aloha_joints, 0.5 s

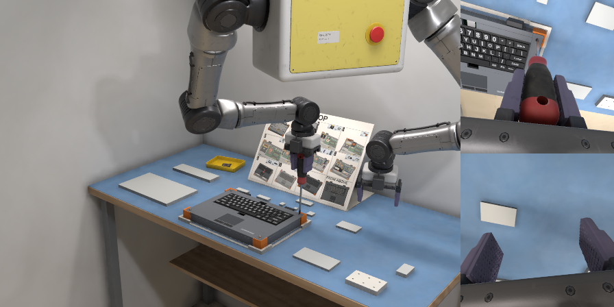R joints -31 34 -25 114 2 -69 77, 172 -282 120, 14 -11 -98, -62 -79 0, 94. L joints 37 4 -89 90 37 -87 32, 304 -92 196, 0 0 -100, -82 -57 0, 31. Torso joints 654. Base. Camera -1161 608 829, 89 -29 -34, -31 -95 -1
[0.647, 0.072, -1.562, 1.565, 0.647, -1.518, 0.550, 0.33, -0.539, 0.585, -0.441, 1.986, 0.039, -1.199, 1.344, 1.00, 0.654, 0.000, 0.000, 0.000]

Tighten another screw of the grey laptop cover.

[0.868, 0.044, -1.837, 1.566, 0.846, -1.338, -0.468, 0.24, -0.540, 0.586, -0.441, 1.988, 0.040, -1.199, 1.344, 1.00, 0.654, 0.000, 0.000, 0.000]
